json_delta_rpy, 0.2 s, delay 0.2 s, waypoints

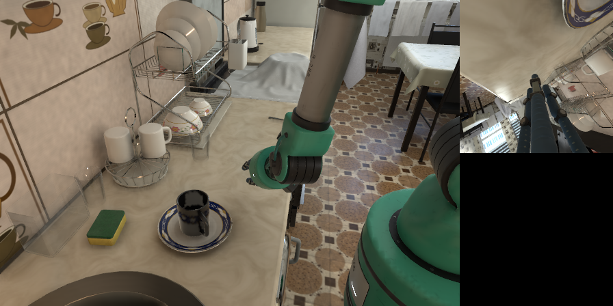R 448 -219 72, 41 -67 -62, 79 60 -12, 29. Camera 326 521 607, 21 -82 -53, -97 -24 0

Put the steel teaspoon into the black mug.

{"arm": {"position": {"x": -2.4, "y": -85.9, "z": -1.7}, "rotation": {"roll": 23.0, "pitch": -8.3, "yaw": -31.3}}}
